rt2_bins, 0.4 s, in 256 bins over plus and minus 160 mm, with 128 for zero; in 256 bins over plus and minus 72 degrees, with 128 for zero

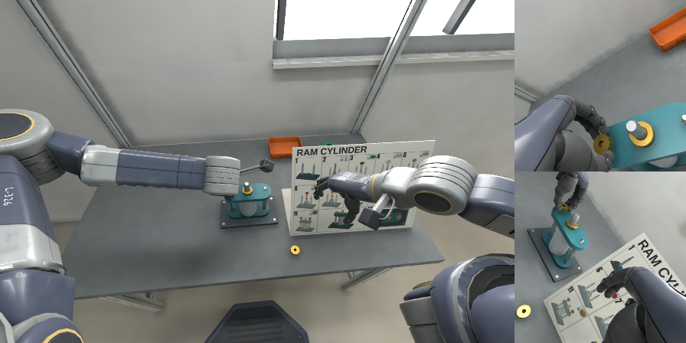R 347 -223 201, 0 0 -100, 86 50 0, 76, tips 14 1 124, 23 93 126, 6 93 126, -10 40 66, -22 39 59. L 455 47 154, 0 -1 -100, -97 -23 0, 20, tips 16 -31 124, 24 -65 125, 7 -67 125, -10 -43 56, -22 -41 51. Base. Head -5 50. Camera 109 -9 646, 64 -5 -77, -9 -100 0

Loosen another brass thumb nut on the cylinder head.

0 128 128 128 128 128 128 53 128 128 128 128 128 128 128 128 128 128 128 128 128 128 128 128 128 128 129 128 217 241 128 127 128 128 128 129 128 128 128 128 128 128 128 128 128 128 128 128 128 128
